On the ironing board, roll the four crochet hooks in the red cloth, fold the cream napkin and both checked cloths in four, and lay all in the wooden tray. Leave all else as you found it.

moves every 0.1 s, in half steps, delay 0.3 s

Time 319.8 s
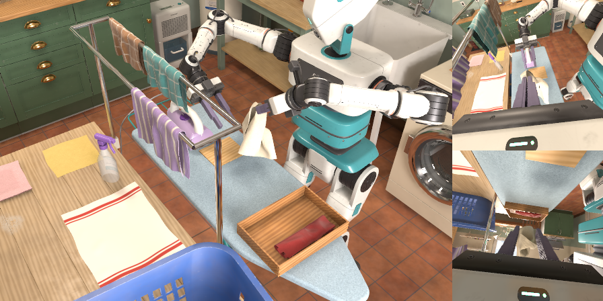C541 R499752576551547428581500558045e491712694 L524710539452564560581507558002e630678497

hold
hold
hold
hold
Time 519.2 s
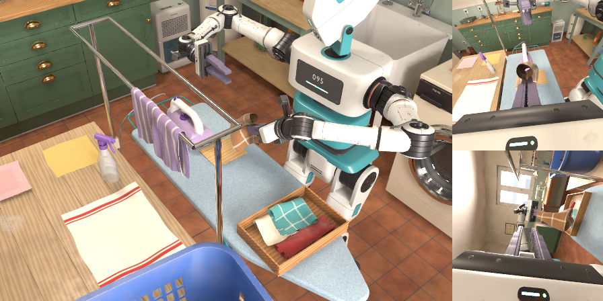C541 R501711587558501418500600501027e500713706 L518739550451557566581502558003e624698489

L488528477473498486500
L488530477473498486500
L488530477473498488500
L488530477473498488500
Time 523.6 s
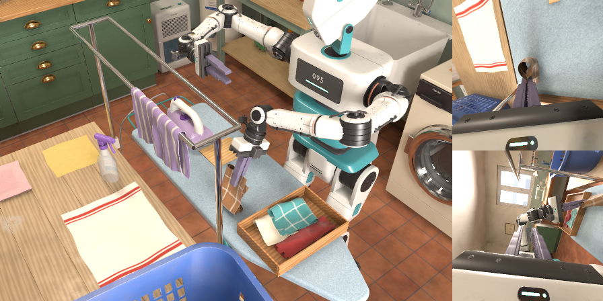C541 R501711587558500418500600500027e500712707 L505781529466591476575541552003e588705502

L519526513489500513500e519596509
L519528513491500511500e519580513
L519528515493500510500e519568513
L521526516493500510500e521562514
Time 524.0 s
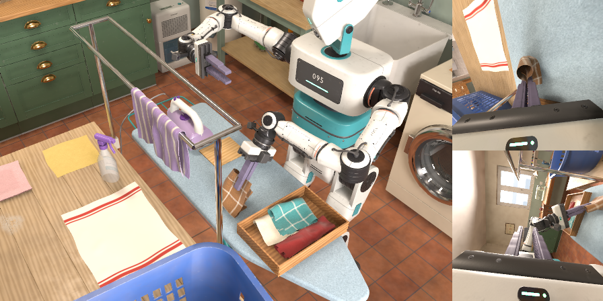C541 R501711587558501418500600501027e500712707 L508788531456585470569553549003e592734499

L521524514493500510500e521554516
L519520513493498508500e517546515
L515516511496500506500e513534513
L507512509498500504500e510522507
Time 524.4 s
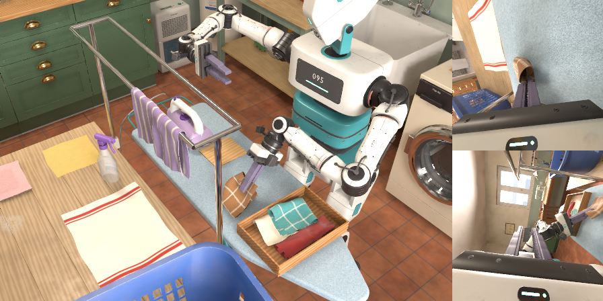C541 R501711587558501418500600501027e500712707 L513794534450579465565561546003e596750502

L504506504e504510504
L502502502
hold
hold
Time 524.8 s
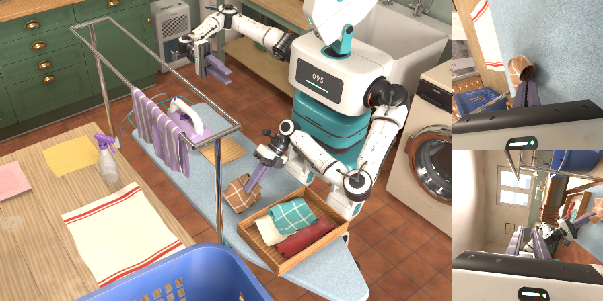C541 R501711587558501418500600501027e500712707 L516798536446576462562566544003e600758505

hold
hold
L500494498500500498500
L500486496502500496500
L498474494507500490500
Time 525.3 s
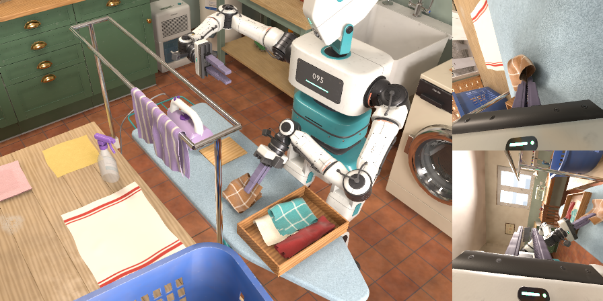C541 R501711587558501418500600501027e500712707 L517798537447576462562566544003e600758505

L499464492511500485500
L497454490513500483500
L495448488511500483500
L493444483511500483500
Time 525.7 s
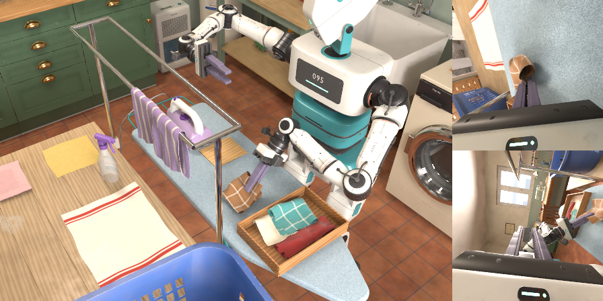C541 R501711587558501418500600501027e500712707 L517795536450579464564562545003e599757505

L491444481511500483500
L492448477511500485500
L492452473511500487500
L498456466509500487500e493454487
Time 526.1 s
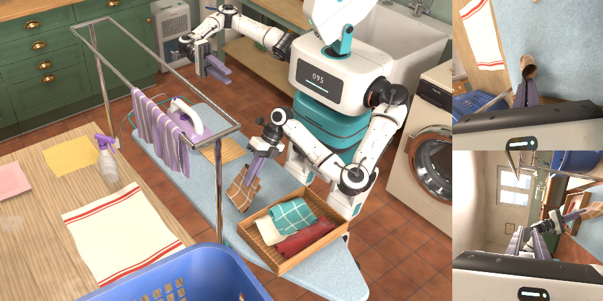C541 R501711587558501418500600501027e500712707 L515784533461588472572548551003e594749504

L503458458507500488500e506442476
L510462451507500490500e518434469
L514468445507500490500e524434470
L518478443507500490500e528450474
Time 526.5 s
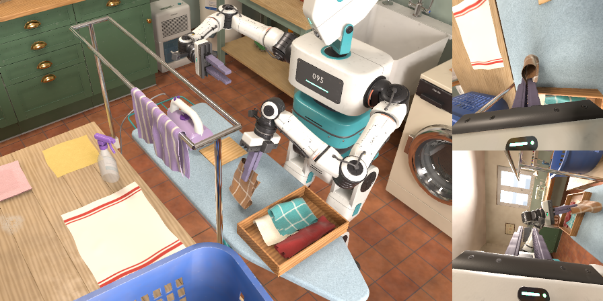C541 R501711587558501418500600501027e500712707 L514773527471594480577535554003e590740502

L520488445507500492500e527472480
L520496445504500494500e527492484
L522500445502500496500
L524502446502500496500
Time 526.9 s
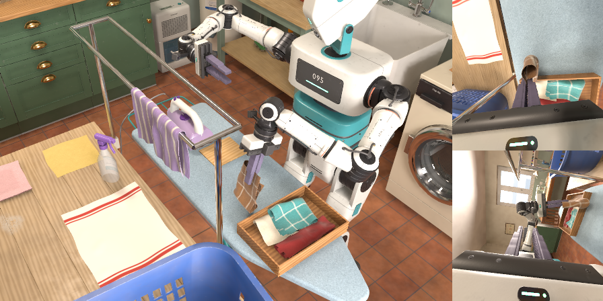C541 R501711587558501418500600501027e500713707 L517766515478596485579526556003e595727496

L524502446502498496500e531488484
L526502444500498496500e537480483
L530502444500500496500e535484484
L530502450502500496500
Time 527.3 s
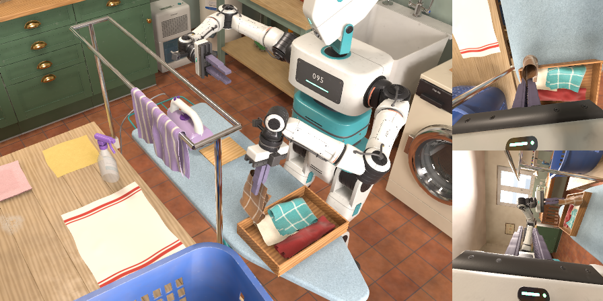C541 R501711587558501418500600501027e500712707 L522765503482598488580522556003e602726492

L525504458502500496500
L518504469
L511502483
L505502490
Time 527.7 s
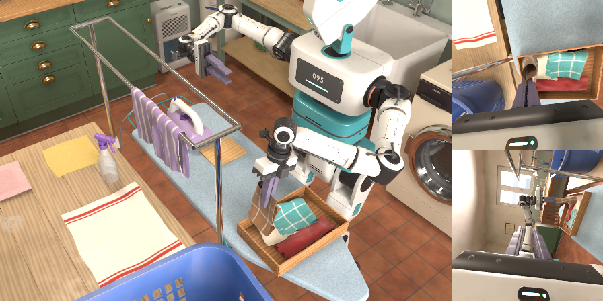C541 R501711587558501418500600501027e500712707 L528766491484598489580519557003e609723489

hold
L500500500
hold
hold
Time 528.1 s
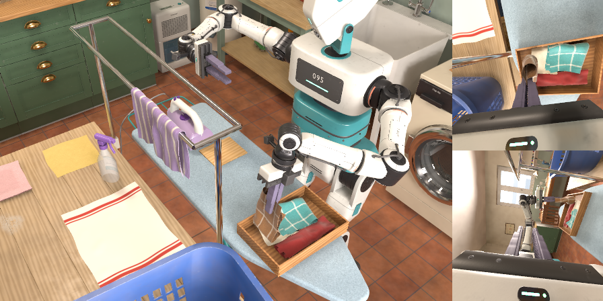C541 R501711587558501418500600501027e500712707 L531766486485598489580518557003e612723488

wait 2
L500504500
L500510500500500502500
L500520500498500506500
L498526498495500508500
L498528498493500510500
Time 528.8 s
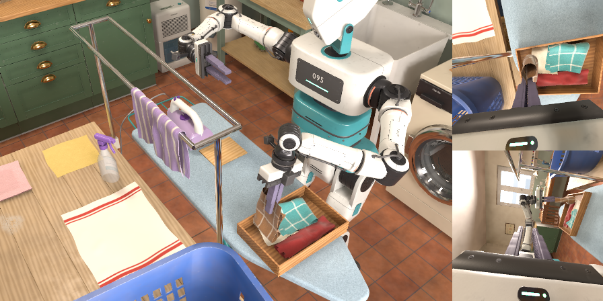C541 R501711587558501418500600501027e500712707 L531766486485598489580518557003e612723488

L498528498491500513500
L500526498489500515500
L500524500489500515500
L500524500489500515500
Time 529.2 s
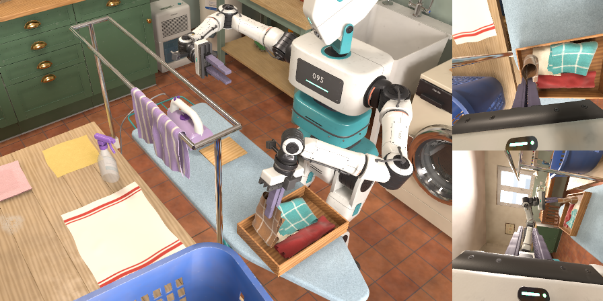C541 R501711587558501418500600501027e500712707 L531772486480597486579525556003e616727487

L502524502489500515500
L508526507491500515500
L513528509491500515500
L519528511491500515500
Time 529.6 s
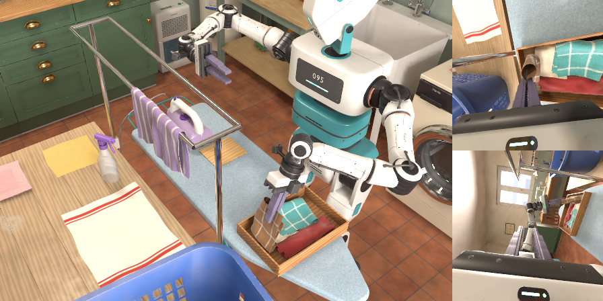C541 R501711587558501418500600501027e500712707 L531777486469592477575539553003e624731486

L521528514491500513500
L519526513491500511500
L519526515493500510500
L519526515493500510500
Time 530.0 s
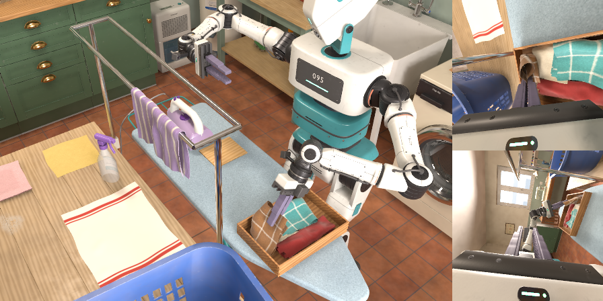C541 R501711587558501418500600501027e500712707 L533783488458586470570551550003e633736486

L521526514493500508500
L519522513495500508500
L515518513495500508500
L511514509
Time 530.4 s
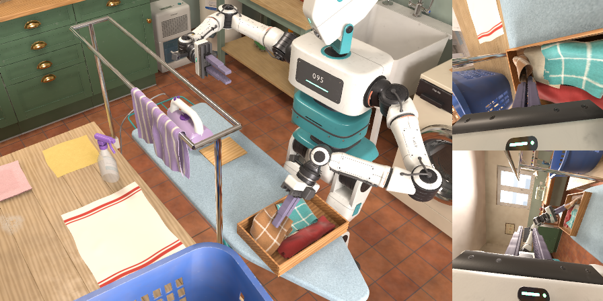C541 R501711587558501418500600501027e500712707 L537789491452581466566559547003e641739487

L508510505498500502500
hold
hold
hold
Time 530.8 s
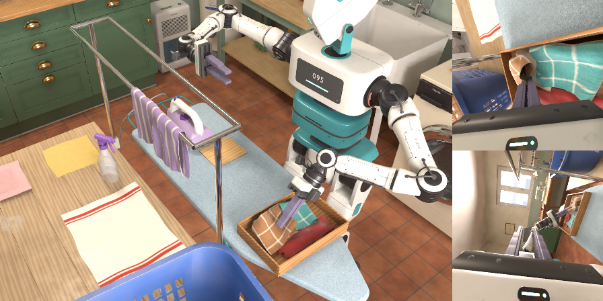C541 R501711587558501418500600501027e500712707 L541793494447576463562564544003e646741489

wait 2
L504502504
L508504507500500500510
L510504507500500500504
L510502505500500500509
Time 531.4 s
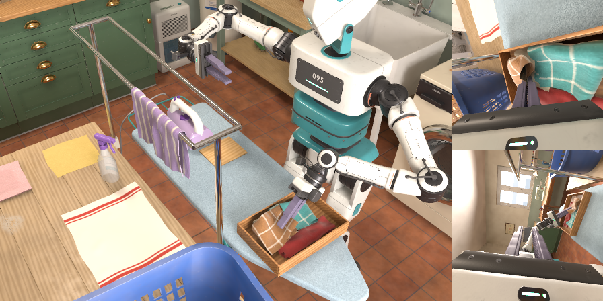C541 R501711587558501418500600501027e500712707 L542794494447576462562565544003e646742489

L506502502500500498500
L502500502502500494507
L500498502504500494500
L502498502504500494500
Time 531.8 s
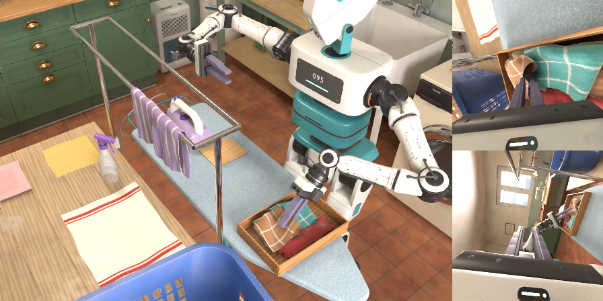C541 R501711587558501418500600501027e500712707 L543795495447576463562565544012e647742489

L506498504507500490500e490486493
L512498507509500487503
L519498513511500485500
L525498520511500485500
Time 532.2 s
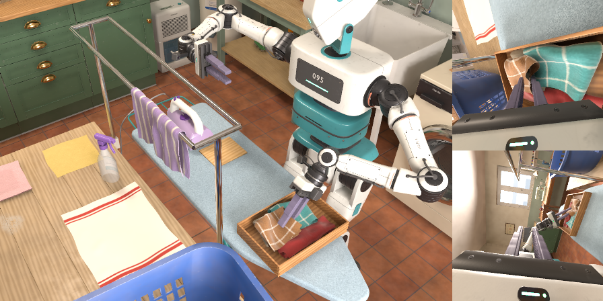C541 R501711587558501418500600501027e500712707 L544795496450579465565561546020e646741489

L529498522511500485500
L533498522511500483500
L536492525511500483500
L536486527511500485500
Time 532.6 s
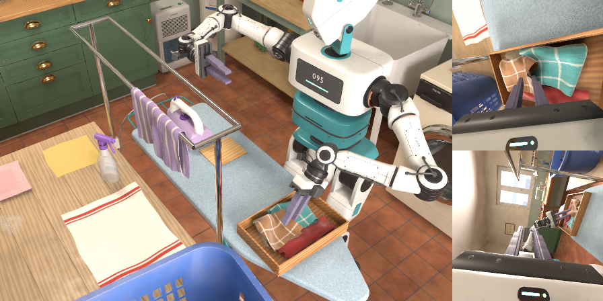C541 R501711587558501418500600501027e500712707 L548794499459587471570550550023e644738488

L533482522509500487500
L523478514509500487500
L512472507511500489500
L502466502511500491500
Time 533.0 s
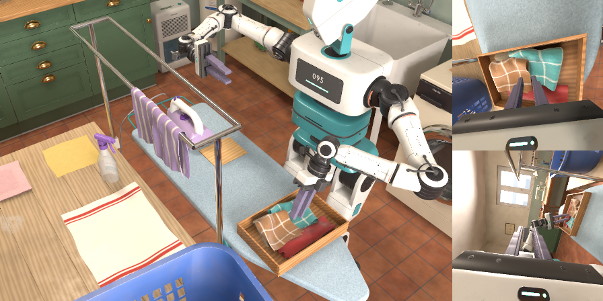C541 R501711587558501418500600501027e500712707 L556792504470593479576537554023e644736487

L498462500509500491500
L498458498509500491500
L496458498511500493500
L496460498510502495504e486480497
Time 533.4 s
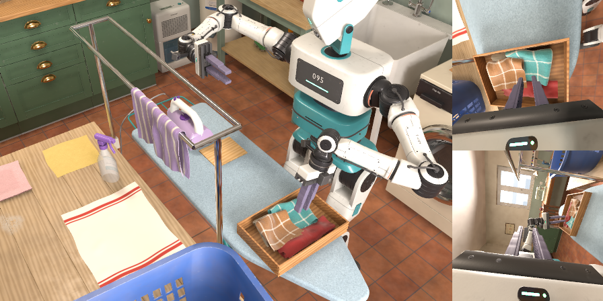C541 R501711587558501418500600501027e500712707 L559786506478597486579526556023e642733486

L492462497510502497500e486480497
L488464497510500497507
L484466497512500497500
L482466497512502499503
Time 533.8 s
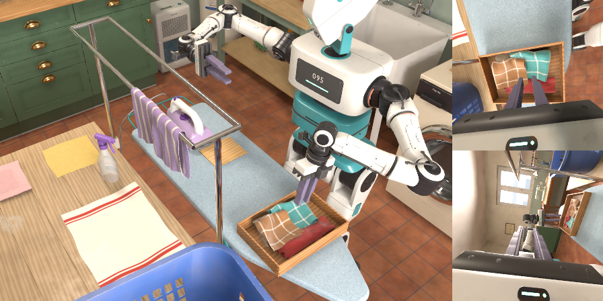C541 R501711587558501418500600501027e500712707 L558777506483598494580517557023e637730485

L478466496510502499500
L474468496510500499500
L474472496510500499500
L478478496508500499503e480482501
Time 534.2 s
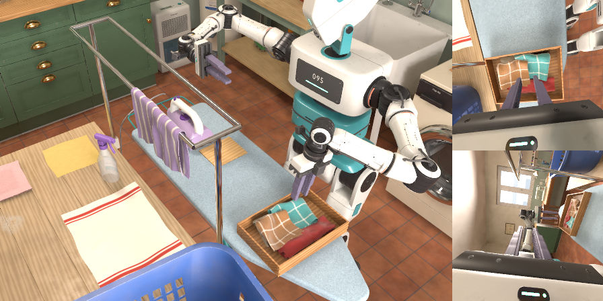C541 R501711587558501418500600501027e500713707 L555769505485599503581510558032e633727485

L484484497506500498500e484484501
L490490499e488494501
L494496500502500500500e498496500
Le500498500
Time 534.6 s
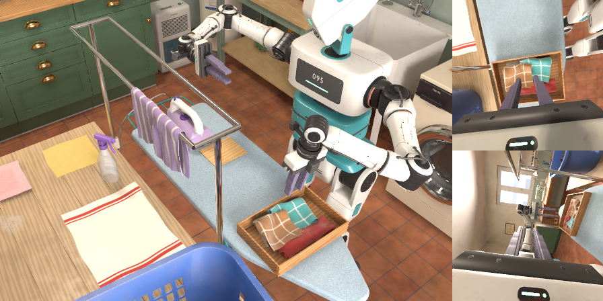C541 R501711587558501418500600501027e500712707 L550762504487599510581505558035e627724485

hold
hold
L496502498
L492504495498500500497
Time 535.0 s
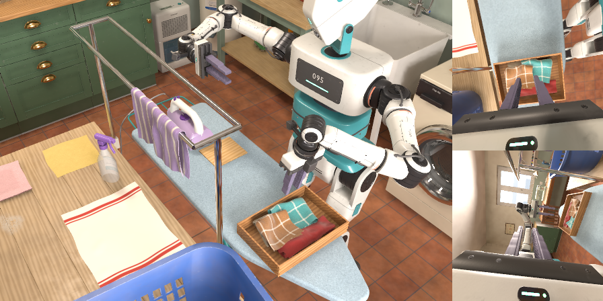C541 R501711587558501418500600501027e500712707 L548761504487598512581503558035e626723485

L484510493496500498500
L477516490496500496500
L471520490496500496500
L469522488496500498496
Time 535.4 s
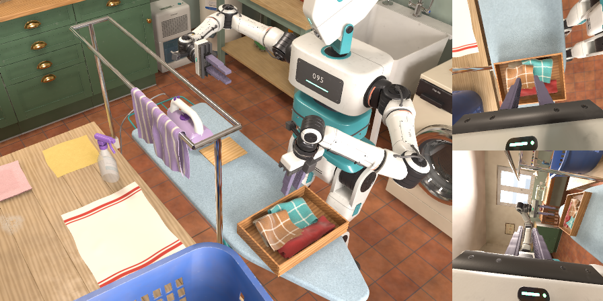C541 R501711587558501418500600501027e500712707 L547762504487598512581503558035e625723485

L469526488496500498500
L471528490494500496497
L475526490494500496500
L477528490496500496500
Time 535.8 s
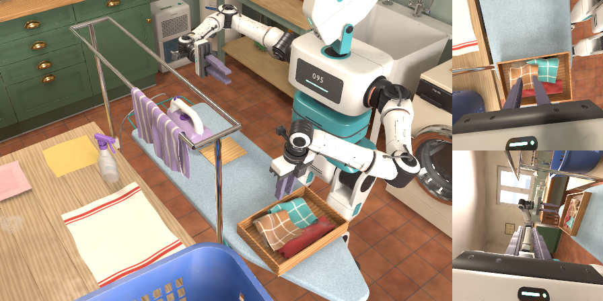C541 R501711587558501418500600501027e500712707 L541766501490599510581502558028e618723487

L478530492496500496500
L480530493494500496495
L482530495
L484532495496500498500
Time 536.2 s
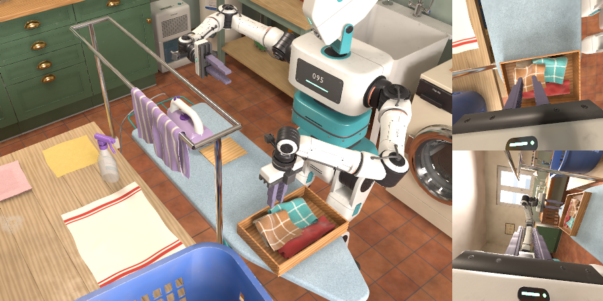C541 R501711587558501418500600501027e500712707 L535772499494600506582501558025e611725488

L486534495496500496500
L486534497496500498500
L488536499496500498500
L492538497496500498500
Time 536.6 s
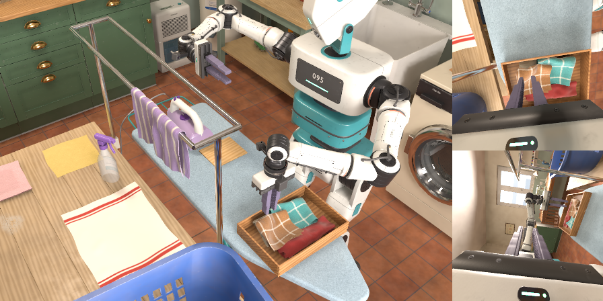C541 R501711587558501418500600501027e500712707 L531779498497600503582500558020e607727490

L496538498496500500500
L498538500
L500538500
L500538500
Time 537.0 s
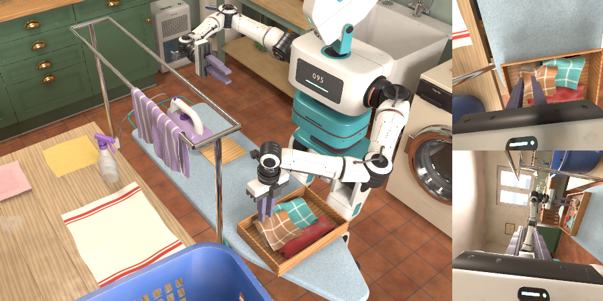C541 R501711587558501418500600501027e500712707 L529787497500600501582500558020e603729492

L500534498
L500530500
L500520500
L500514500
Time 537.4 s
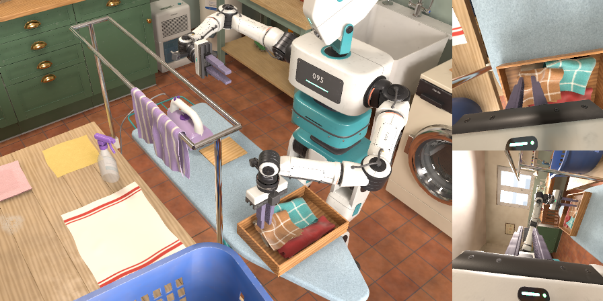C541 R501711587558501418500600501027e500712707 L529796497500600499582501558020e604733493

hold
L500504502
hold
hold
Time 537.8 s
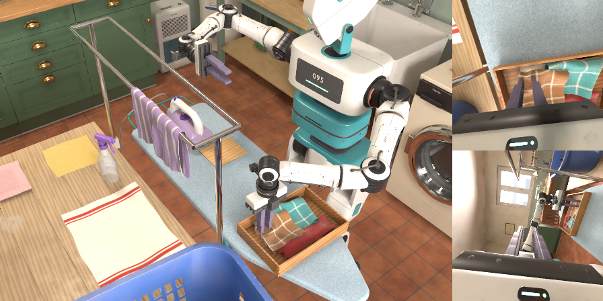C541 R501711587558501418500600501027e500712707 L529800497499600499582501558020e604735493

hold
L500498502
L500492502
L498482502
L498472502502498498500
L500464502
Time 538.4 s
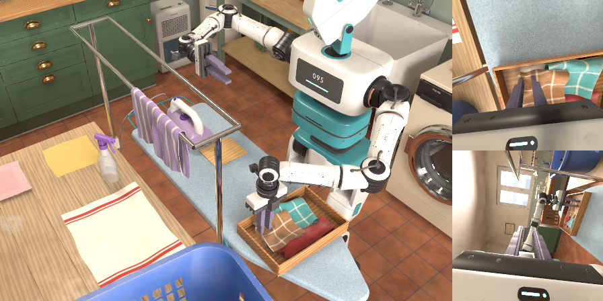C541 R501711587558501418500600501027e500712707 L529800497499600499582501558020e604735493

L500460500
L502458500
L504458500502500502503
L508460503
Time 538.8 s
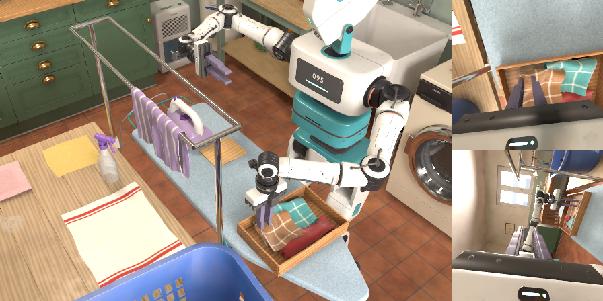C541 R501711587558501418500600501027e500712707 L529795497500600500581500558020e603733493

L510462503502500502505
L512460503502500504500
L516462503504500504500
L516464505504500502500
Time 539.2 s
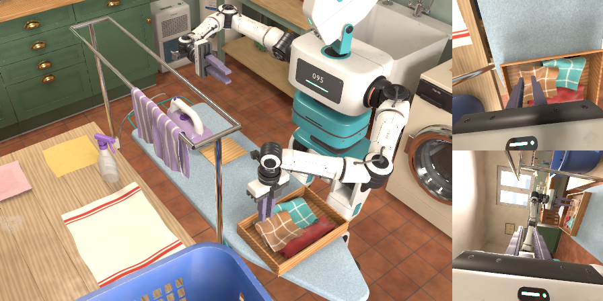C541 R501711587558501418500600501027e500712707 L529787497499600501581500558020e604729492

L516466505504500502504
L518466505504500504500
L520468507506500504500
L521470510506500504500
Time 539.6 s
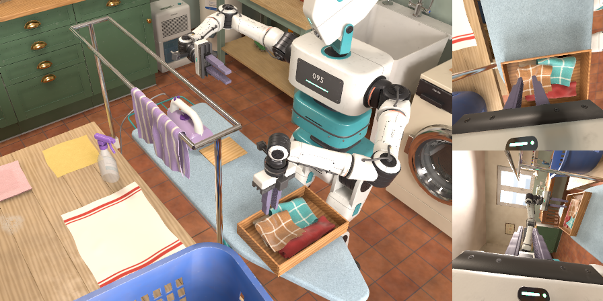C541 R501711587558501418500600501027e500712707 L533777498496600503581501558025e608726490

L523470510506500504504
L525470512506500504500
L527472512506500504500
L525476510506500504500
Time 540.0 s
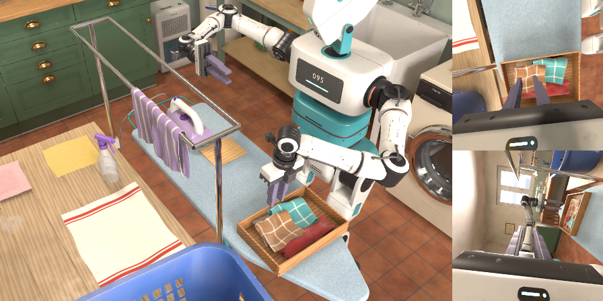C541 R501711587558501418500600501027e500712707 L537770500493600507581502559029e613724488

L523480510506500502500
L517486509504500502500
L510492505
L504498502
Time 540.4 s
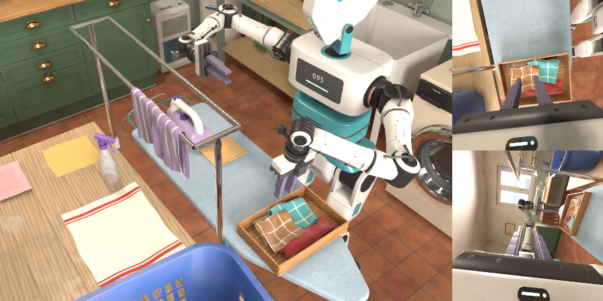C541 R501711587558501418500600501027e500712707 L543763502489599510581503559033e620723486

hold
hold
L504502504
L507506509
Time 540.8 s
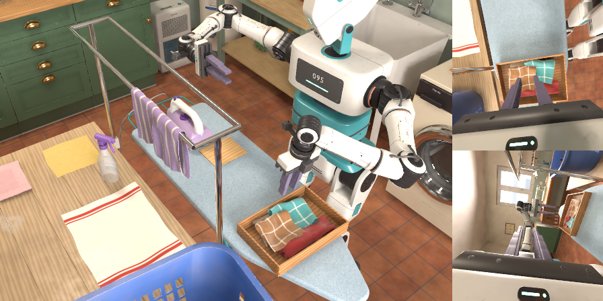C541 R501711587558501418500600501027e500712707 L545761504487598512581503559033e623723486

L513514517498502498500
L518520523496502496496
L520526527496500494500
L522532530496500494493
L522534528496500496500
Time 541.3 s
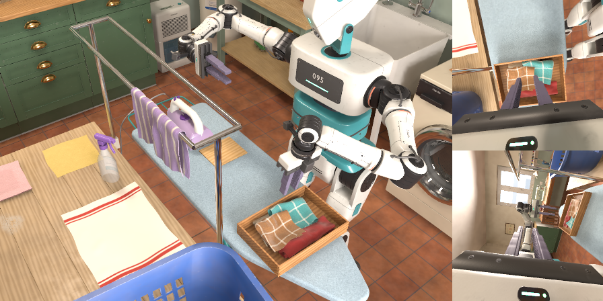C541 R501711587558501418500600501027e500712707 L547763506488599512581503558033e624724486

L520534525496500496497
L518536523494500494500
L517538521494500494497
L513538519496500494500
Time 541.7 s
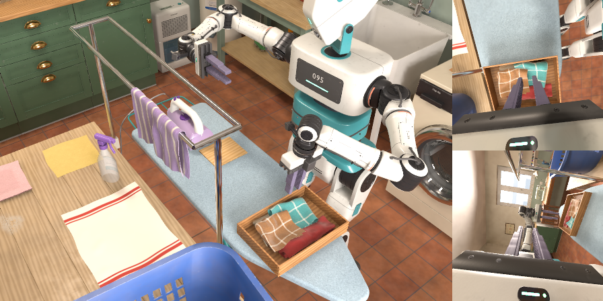C541 R501711587558501418500600501027e500712707 L552769512492599508581502558026e625726486

L511538517496500496500
L509540517496502496500
L507542515496502496500
L505544510496500498500
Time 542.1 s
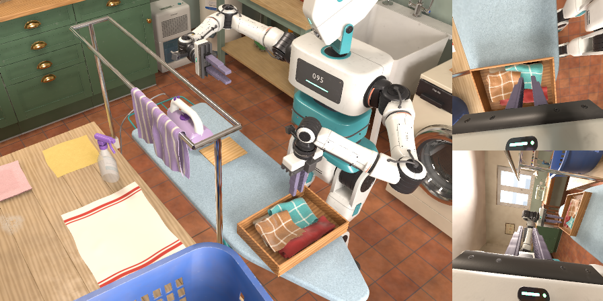C541 R501711587558501418500600501027e500712707 L555778517497600504581500558020e625729486

L503546508
L502548504498500498500
L502546502
L500540500e506510500
